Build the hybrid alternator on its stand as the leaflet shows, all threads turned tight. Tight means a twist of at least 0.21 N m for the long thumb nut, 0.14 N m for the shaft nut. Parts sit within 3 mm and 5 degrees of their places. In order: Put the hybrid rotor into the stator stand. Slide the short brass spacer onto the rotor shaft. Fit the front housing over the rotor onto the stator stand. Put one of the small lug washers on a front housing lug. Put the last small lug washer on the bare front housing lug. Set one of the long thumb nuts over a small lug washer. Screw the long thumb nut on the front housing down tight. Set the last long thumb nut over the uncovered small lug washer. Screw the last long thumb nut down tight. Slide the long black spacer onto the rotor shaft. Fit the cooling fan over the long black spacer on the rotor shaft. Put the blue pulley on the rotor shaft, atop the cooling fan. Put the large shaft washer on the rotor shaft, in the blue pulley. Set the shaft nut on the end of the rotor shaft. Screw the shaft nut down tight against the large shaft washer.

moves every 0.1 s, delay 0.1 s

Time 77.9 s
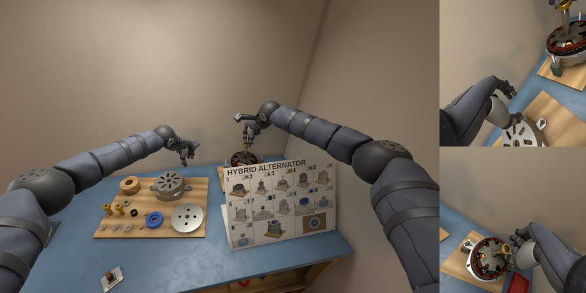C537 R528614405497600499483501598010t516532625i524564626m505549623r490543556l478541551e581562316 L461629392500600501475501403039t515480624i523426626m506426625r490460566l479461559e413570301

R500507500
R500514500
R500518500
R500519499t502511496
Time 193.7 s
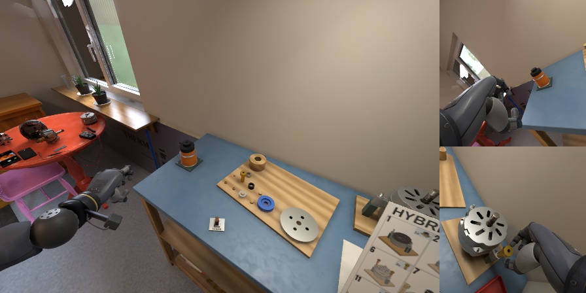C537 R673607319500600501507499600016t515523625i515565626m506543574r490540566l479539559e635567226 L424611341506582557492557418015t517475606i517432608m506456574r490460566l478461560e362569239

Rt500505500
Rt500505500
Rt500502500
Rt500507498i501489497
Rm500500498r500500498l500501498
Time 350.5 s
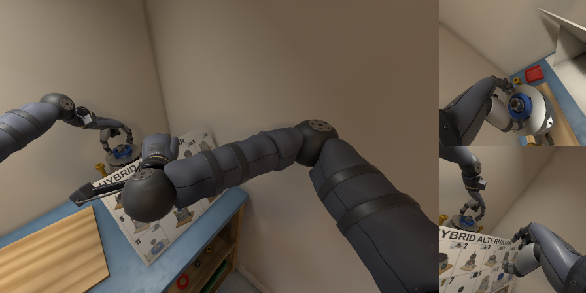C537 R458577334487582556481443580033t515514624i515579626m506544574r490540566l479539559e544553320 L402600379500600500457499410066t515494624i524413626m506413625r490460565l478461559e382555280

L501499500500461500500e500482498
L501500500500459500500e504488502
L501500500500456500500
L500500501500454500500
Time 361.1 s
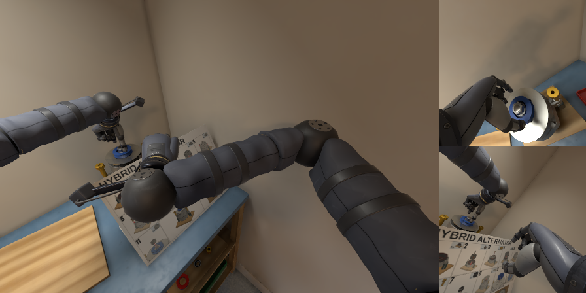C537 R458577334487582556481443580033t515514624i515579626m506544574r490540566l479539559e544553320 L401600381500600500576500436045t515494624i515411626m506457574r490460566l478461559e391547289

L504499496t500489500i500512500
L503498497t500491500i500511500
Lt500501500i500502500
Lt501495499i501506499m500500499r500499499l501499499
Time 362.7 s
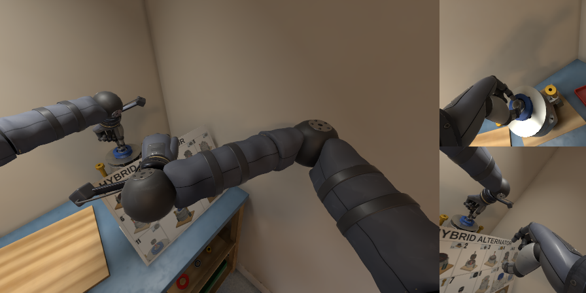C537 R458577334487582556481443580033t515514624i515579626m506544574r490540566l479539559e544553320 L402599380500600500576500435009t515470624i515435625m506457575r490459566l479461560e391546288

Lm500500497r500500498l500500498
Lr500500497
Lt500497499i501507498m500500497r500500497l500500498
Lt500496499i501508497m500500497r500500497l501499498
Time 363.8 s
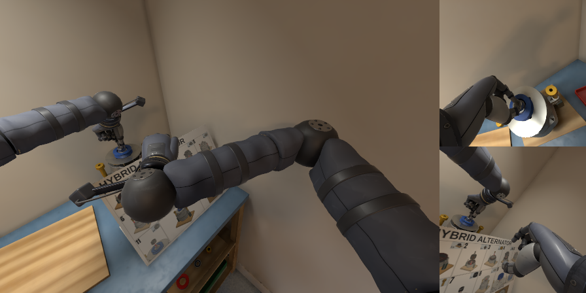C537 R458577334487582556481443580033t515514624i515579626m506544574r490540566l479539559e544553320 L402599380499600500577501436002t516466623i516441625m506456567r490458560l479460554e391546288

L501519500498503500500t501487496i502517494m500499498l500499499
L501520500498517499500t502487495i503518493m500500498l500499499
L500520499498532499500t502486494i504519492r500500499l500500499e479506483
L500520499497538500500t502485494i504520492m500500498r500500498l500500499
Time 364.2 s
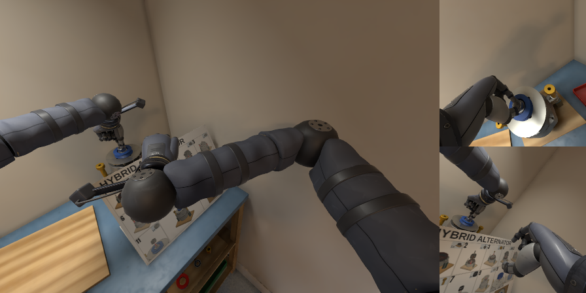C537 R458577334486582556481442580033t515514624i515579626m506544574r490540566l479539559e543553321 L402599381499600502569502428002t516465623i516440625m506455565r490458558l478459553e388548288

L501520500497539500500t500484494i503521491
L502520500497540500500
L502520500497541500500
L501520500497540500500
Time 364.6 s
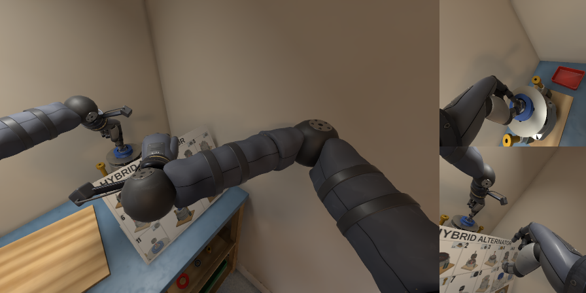C537 R458576334487582556481442580033t515514624i515579626m506544574r490540566l479539559e544553321 L402599381499600502519502402002t519465623i516441625m506455563r490458557l478459552e381549281

L501520500497540500500
L501520499497540500500
L502520499498538500500m500500499r500499499l500499499
L502520499498525500500
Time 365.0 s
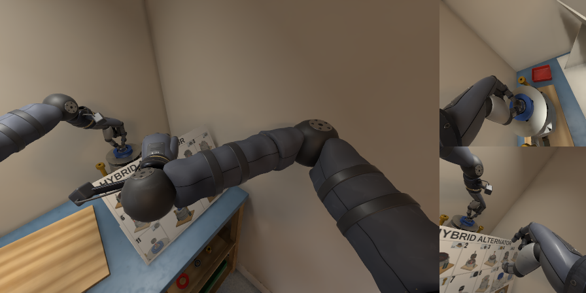C537 R458576334487582556481442580033t515514624i515579626m506544574r490540566l479539559e544553321 L402599381500600501461501408002t519466623i516441625m506455563r490458557l478459552e381555281

hold
hold
L502520499498502501500
hold
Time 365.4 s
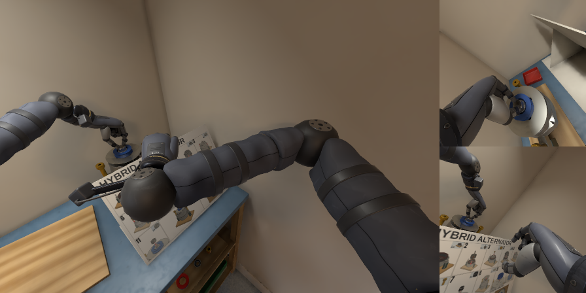C537 R458576334487582556481442580033t515514624i515579626m506544574r490540566l479539559e544553321 L402599381501600502444502418002t518466623i516441625m506455563r490457556l478458551e384557284

L501518499i504520492
Re500499500 L501508499t498489496i502513495m500500502r500501502l501501502e501497501
L501498499497499501500t497501500i500500499m500501507r500501504
L502496499498484500500t497509501i498491500m500500507r500503507l501503507
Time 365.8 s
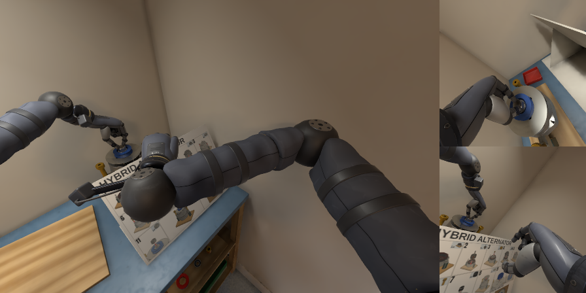C537 R458576334487582556481443580033t515514624i515579626m506544574r490540566l479539559e544553320 L402599381500600501443501418002t518466623i517441625m506455563r490457556l478458551e384556284

L500496499500468500500t498510501i498488501m500501509r500502508l500502504
L500497498501461500500t499510501i499490501
L501498499501460500500t500504501l500500502
L501500501500459500500m500500502l501501502
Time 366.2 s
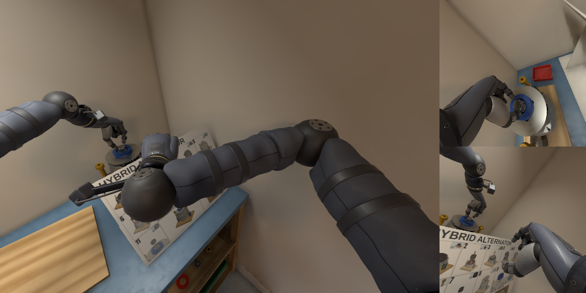C537 R458577334487582556481443580033t515514624i515579626m506544574r490540566l479539559e544553320 L402598380500600500480500402016t515475624i515431625m507457573r490460565l478461556e380552279

L501501501499455500500r500500501
L501500501500452500500l501500502
L501499501501451500500
L500500500500457500500
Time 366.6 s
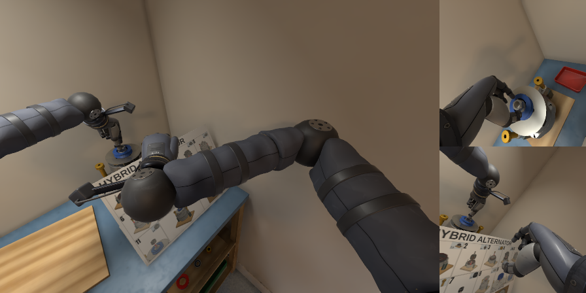C537 R458577334487582556481443580033t515514624i515579626m506544574r490540566l479539559e544553320 L402598380500600499545500411017t515476625i515430625m507457574r490460566l479462559e384547282

L500503500500476500500
L500505500
L499504499499499500500
hold
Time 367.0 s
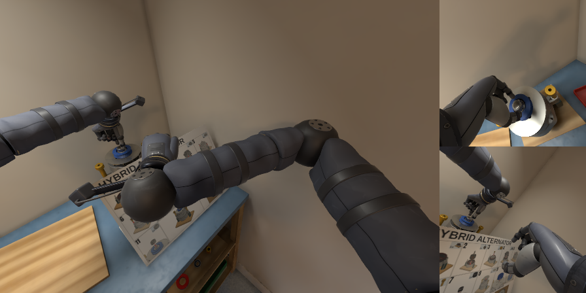C537 R458577334487582556481443580033t515514624i515579626m506544574r490540566l479539559e544553320 L402599380500600500576500435017t515476625i515430625m507457574r490460566l479461560e390547288

hold
hold
hold
hold
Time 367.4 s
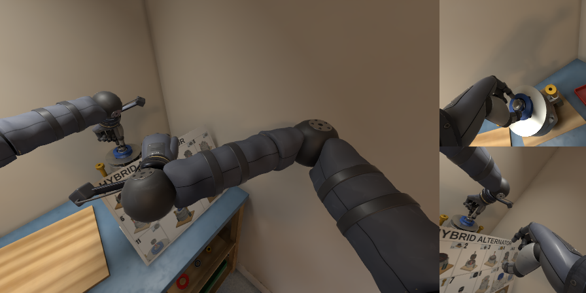C537 R458577334487582556481443580033t515514624i515579626m506544574r490540566l479539559e544553320 L402599380500600500576500435017t515476625i515430625m507457574r490460566l479461560e391547288

L500501500
hold
hold
Lt500497500
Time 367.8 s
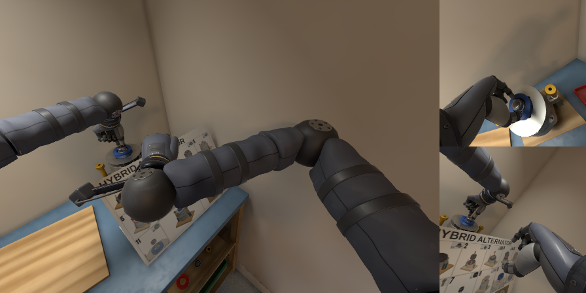C537 R458577334487582556481443580033t515514624i515579626m506544574r490540566l479539559e544553320 L402600380500600500576500435017t515476625i515430625m507457574r490460566l479461560e391547288

Lt500494500i500504501
L500500500t500494500
Lt500494500i500505500
Lt500500499i500507499
Lt501493498i501509498m500500499r500500499l500500499
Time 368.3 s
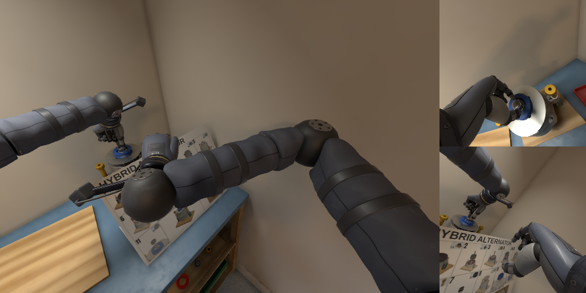C537 R458577334487582556481443580033t515514624i515579626m506544574r490540566l479539559e544553320 L402600380500600500576500435011t515471625i515433626m507457574r490460566l479461560e391547289

Lt501492498i501509498m500500498r500500498l500500498
Lt501491498m500500497r500500497
Li501507498m500500497l500499498
Lt500495499i501506498m500500497r500499498l500499498
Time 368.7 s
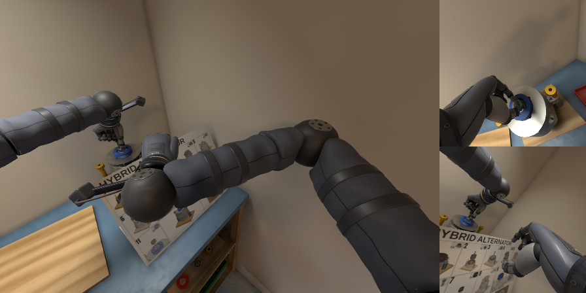C537 R458577334487582556481443580033t515514624i515579626m506544574r490540566l479539559e544553320 L402599380500600500576500435003t515466623i516438625m507457572r490460564l479461558e391547289

Lt500495499i501507498m500500497r500499498
L500506500t500493498i501508497r500499498l500500498
L500510499t501492497i502510497m500500498r500499498
L500515499t501491497i502511497m500500498r500499498l500500498
L500519500t501491497i502512496r500499498
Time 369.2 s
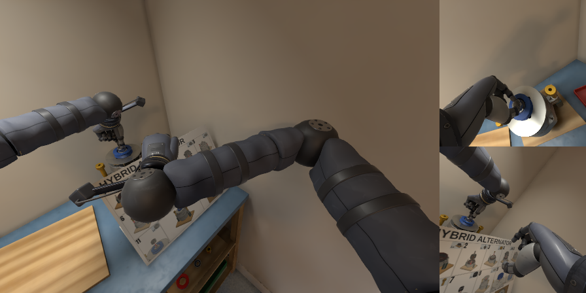C537 R458577334487582556481443580033t515514624i515579626m506544574r490540566l479539559e543553321 L402599381500600501576501435003t515465623i516438625m507456568r490459561l478460555e390547289

L500520500498512500500t501489497i502514496m500499498r500500498
L500521501498528500500
L499521501498537500500t500488496i503516495m500500498r500500498l501499499
L499521500497539500500t500487495i503516494e481508482
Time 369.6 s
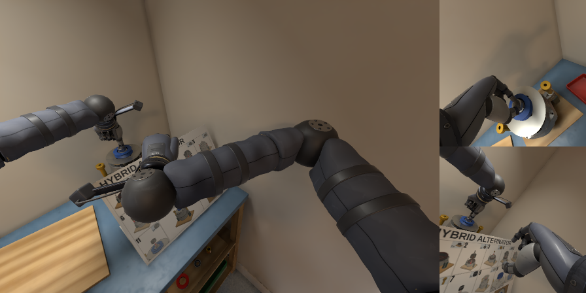C537 R458577334487582556481442580033t515514624i515579626m506544574r490540566l479539559e543553321 L402599381499600502556502417002t518464623i516439625m507456566r490458559l478460554e386549287

L499521500497539500500
L500521501497540500500t497485495i503517494m500499499r500499499l500499499
L500521501497540500500t496484494i503518493m500499498r500499498
L500521500497540500500
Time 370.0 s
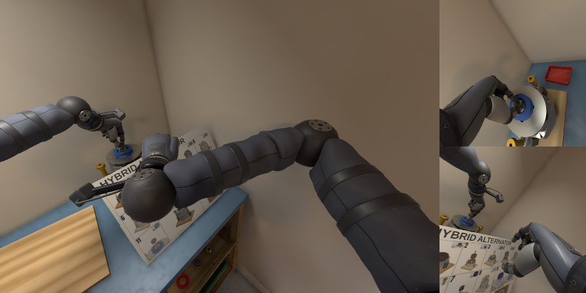C537 R458576334487582556481442580033t515514624i515579626m506544574r490540566l479539559e543553321 L402599381500600502501502400001t522464623i516440624m507456565r490458558l479459553e380551280

L500521500497540501500
L501521500498540501500
L501521500498529500500t496483494i504519493l500500499
L501521500498513500500
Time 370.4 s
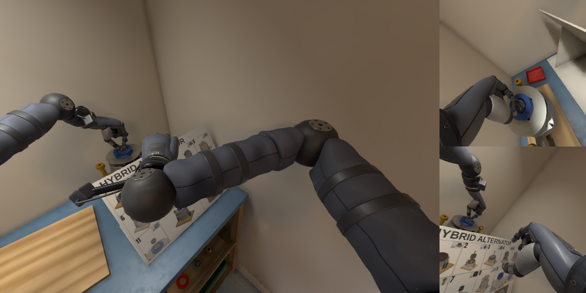C537 R458576334487582556481442580033t515514624i515579626m506544574r490540566l479539559e543553321 L402599381501600502448502415002t522464623i516440624m507455563r490457557l478458552e382557283

hold
L502521500497502501500
hold
Lm500500499
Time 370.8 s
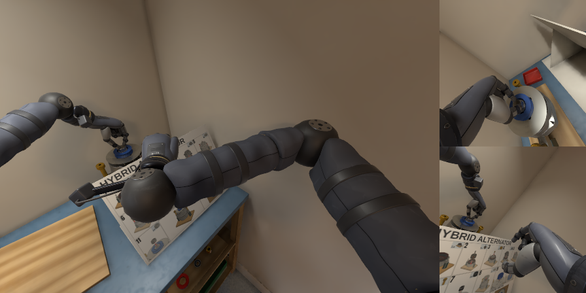C537 R458576334487582556481442580033t515514624i515579626m506544574r490540566l479539559e544553321 L402599381501600502443502418002t522465623i517440624m507455563r490457556l478458551e384558284

L501512500t495486495i501515494m500500501r499500501l500500501
L501501500497501501500t494498499i499504499m499501505r499500503l501501504
L501497500498489501500t494508501i499493501r500502509l501502506e494490493
L500497500500472501500t495511501i499490501m499501509l500501504
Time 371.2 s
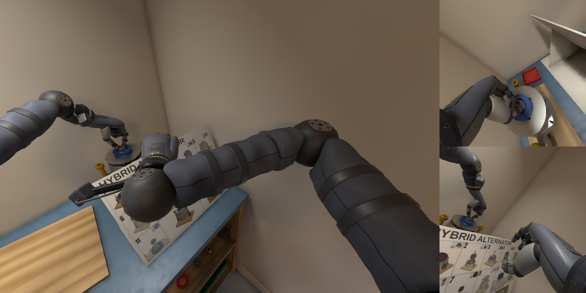C537 R458577334487582556481443580033t515514624i515579626m506544574r490540566l479539559e544553320 L402599380500600499445500416002t519466623i516441624m507456566r490458558l478459553e384557283

L500497499500463500500t496511501i499489501
L501498498500460500500t498506501i499495501m500500505l500500502
L501500500501459500500t500502500i500499500m500500502r500500501
L501501501501457500500e506493506
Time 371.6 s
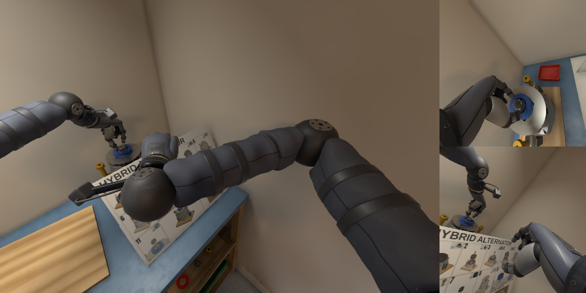C537 R458576334487582556481443580033t515514624i515579626m506544574r490540566l479539559e544553320 L402598380500600499498499400018t514476625i515430626m506457573r490459565l478460557e380551279

L501500501500453500500
L501500501500451500500l500500501
L500499501500453500500
L500502500500470500500
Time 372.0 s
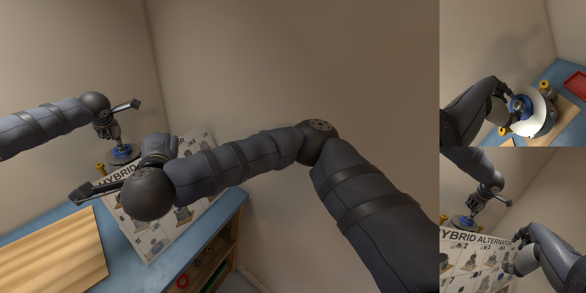C537 R458576334487582556481443580033t515514624i515579626m506544574r490540566l479539559e544552320 L402598380500600500563500422017t515476624i515431625m506457574r490459566l478460559e386548284

L501505500500489500500l501501501
L499504499
L499501499499500500500
hold
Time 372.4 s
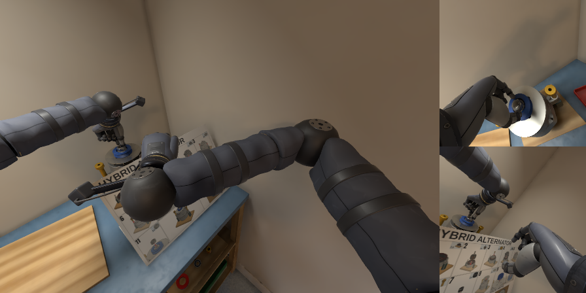C537 R458576334487582556481443580033t515514624i515579626m506544574r490540566l479539559e544552320 L402599380500600500576500435017t515476624i515431625m506457574r490459566l479461560e390548288

hold
hold
hold
Lt500496500i500504500
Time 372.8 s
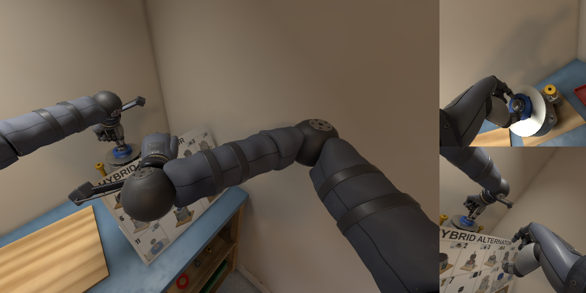C537 R458576334487582556481443580033t515514624i515579626m506544574r490540566l479539559e544552320 L402599380500600500576500435017t515476624i515431625m506457574r490459566l479461560e390548288

hold
Lt500496500i500504500
Lt500496500i500504500
Li500505500
Lt500496500i499500500
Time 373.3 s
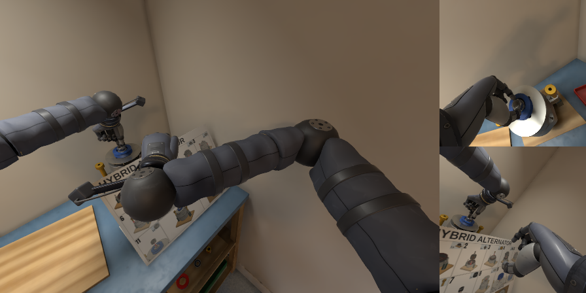C537 R458576334487582556481443580033t515514624i515579626m506544574r490540566l479539559e544552320 L402599380500600500576500435011t515472624i516434626m506457574r490459566l479461560e391548288

Lt500494499i500507498l500500499
Lm500500498r500500498l500500498
Lt500494498i501509498m500500497r500500497
Lt501494498l500500498
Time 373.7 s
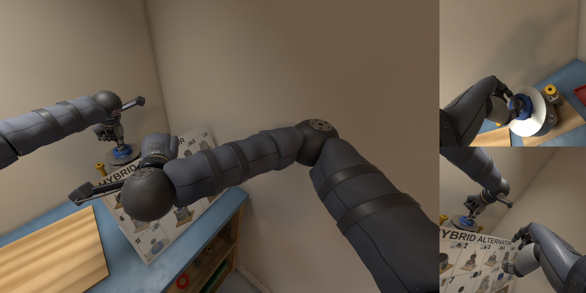C537 R458576334487582556481443580033t515514624i515579626m506544574r490540566l479539559e544552320 L402599380500600500576500435005t515467624i515438625m506457573r490459565l479461559e391548288

Lt501495498i501507498m500500497r500500497l500499498
Lt500495499i501508498l500499498
L501504499t501494498i502509497m500500498r500499498l500499498
L501508499t501493498i502510497m500499498r500499498l500499498
L501513499t501491497i502511496m500499498
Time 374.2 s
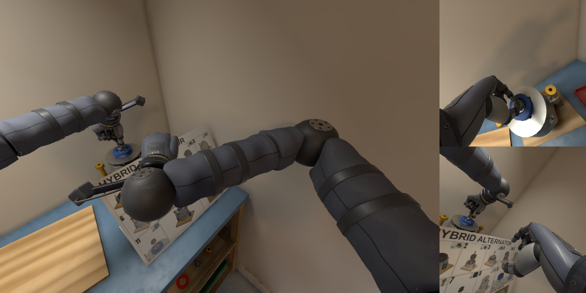C537 R458576334487582556481443580033t515514624i515579626m506544574r490540566l479539559e544552320 L402599380500600500576500435002t515465623i516439625m506457569r490459561l478460556e390548288

L501518500t501490497i502512496m500500498r500499498l500500498
L501520500499507500500t501490497i502513496m500500498
L500520500498523500500t501489496i502515495m500500498e485507489
L500521501497535500500t501488496i503516494r499500499e480507483
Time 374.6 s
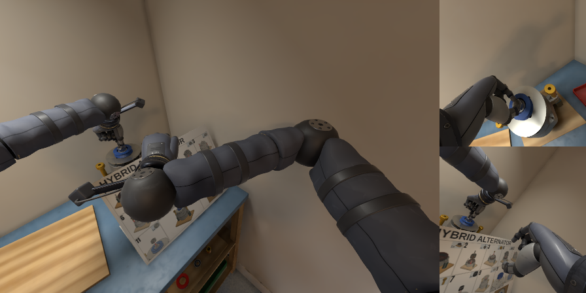C537 R458576334487582556481442580033t515514624i515579626m506544574r490540566l479539559e543553321 L402599381499600502570502429002t516464622i516438625m506456567r490458559l478460554e389549289

L500521501497539500500e481510483
L500521500497540500500t499486495i503517494m500500498r500500498l500499499e484514486
L501521500497540499500e488514489
L501521500497540500500t496484494i503519493r500499498l501499498
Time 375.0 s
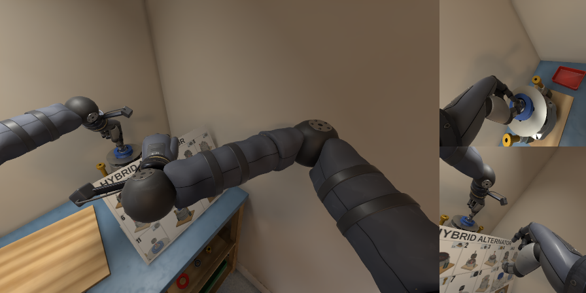C537 R458577334487582556481442580033t515514624i515579626m506544574r490540566l479539559e544553321 L402599381499600502520502402002t521465623i516439624m506456565r490458558l478459553e381551282

L501521500497540500500
L501521500497540500500
L501521500497540501500t497483494m500499499l500500499
L502521500498533501500
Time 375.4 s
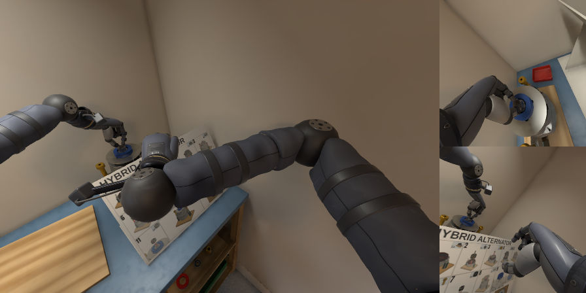C537 R458576334487582556481442580033t515514624i515579626m506544574r490540566l479539559e544553321 L402599381500600502463502407002t521465623i516440624m506456564r490457557l479459551e380556281

L502521500498518500500
hold
hold
L501509500497502501500
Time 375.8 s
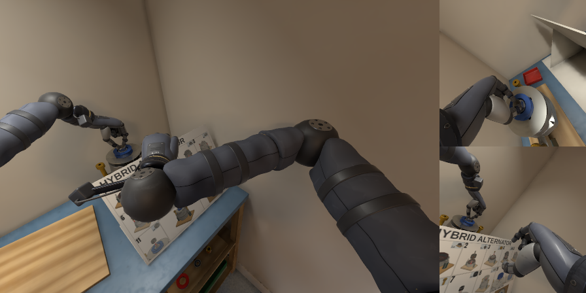C537 R458576334487582556481442580033t515514624i515579626m506544574r490540566l479539559e544553321 L402599381501600502444502418002t521465623i516440624m506455563r490457556l478459551e384558284

L501499500497499501500t496489496i502513495m500501501r500500501l500500501
L501497500498484501500t495500499i500501499m500503504r500501502l501502505e492489492
L501497499500468501500t495509501i499491501m500501509r500503506
L500497498501461500500t497510501i499489502m500501506r500502508l501502507
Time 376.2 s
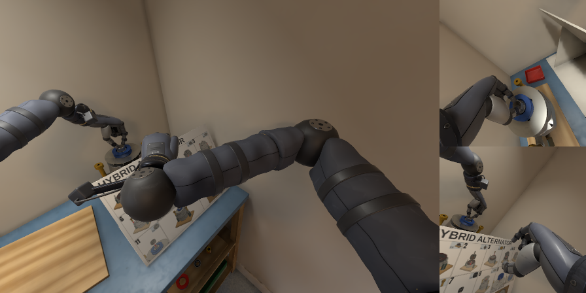C537 R458576334487582556481443580033t515514624i515579626m506544574r490540566l479539559e544552319 L402598380499600499458499409002t517466623i516441624m506457565r490458558l478460553e383556281

L501499498500460500500i499490502m500500504
L501500501500459500500m500500502r500500504
L501501502500456500500t500501500i500499500m500500502e509497510
L501500501500453500500m500500502l500500501
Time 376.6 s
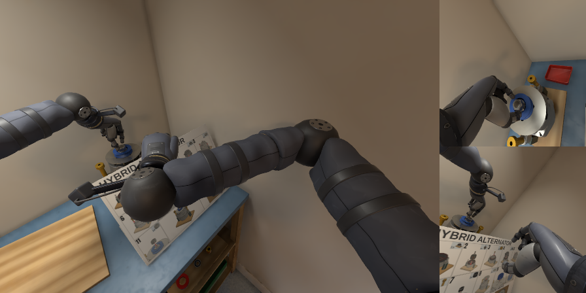C537 R458576334487582556481443580033t515514624i515579626m506544574r490540566l479539559e544552320 L402598380499600499519499402017t515476624i515430626m507457571r490460565l479461559e381550279

L500500500501451500500m500500502
L500500500501457500500e525494522
L501503500500475500500
L500504500m500499501
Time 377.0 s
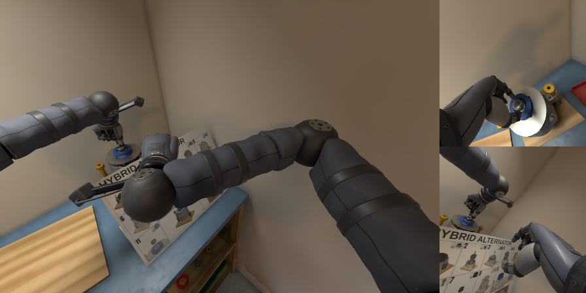C537 R458577334487582556481443580033t515514624i515579626m506544574r490540566l479539559e544553320 L402598380500600501574500433017t515476624i515430626m507457573r490460566l478461560e389549287

L499504499
hold
hold
L501500500
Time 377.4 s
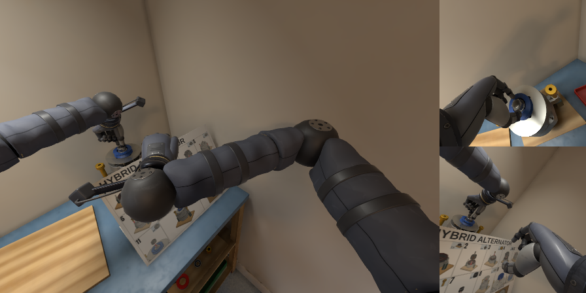C537 R459577334487582556481443580033t515514624i515579626m506544574r490540566l479539559e544553320 L402600380500600500576500435017t515476624i515430626m507456574r490460566l478461560e390550288

hold
Lt500499500i500502500
Lt500496500i500506500
hold
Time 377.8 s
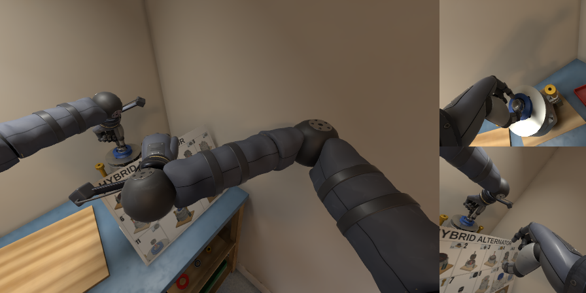C537 R458577334487582556481443580033t515514624i515579626m506544574r490540566l479539559e544553320 L402600380500600500576500435016t515475624i515431626m507456574r490460566l478461560e390550288

Lt500496500i500506500
Lt500496500i500501499
hold
Lt501495499i501509498
Lt501495498i501511498m500500498r500500498l501499498
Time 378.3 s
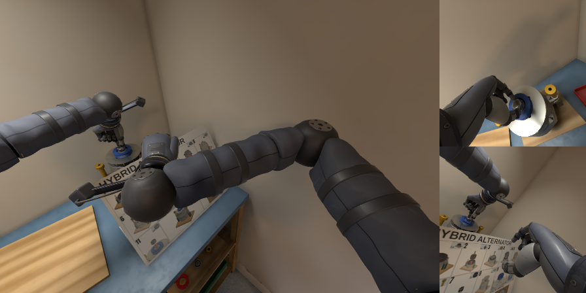C537 R458577334487582556481443580033t515514624i515579626m506544574r490540566l479539559e544553320 L402600380500600500576500435011t515471624i515434625m507456574r490460566l478461560e390550288

Lm500500497r500500497
Lm500500497l501500497
Lt500497499i501507498m500500497r500500497l500500498
Lt500496500i501508498m500500497l500500498
Lt500495499i501509497m500500497r500499498l500499498
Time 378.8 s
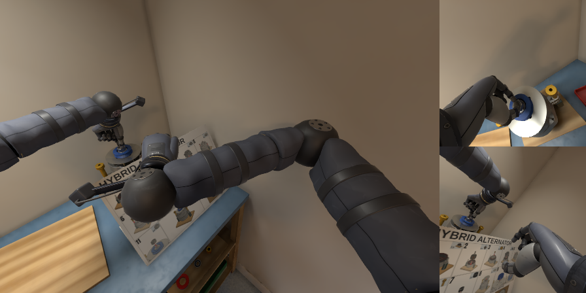C537 R458577334487582556481443580033t515514624i515579626m506544574r490540566l479539559e544553320 L402599380500600500576500435003t516467623i516440625m507456571r490460563l479461557e390549288

L501505499t501494499i502510497m500500497r500499498
L501510499t501493498i502511496l500499498
L501514499499500500500t501492498i502512496r500499498
L501519500t501491497i502513495m500500499
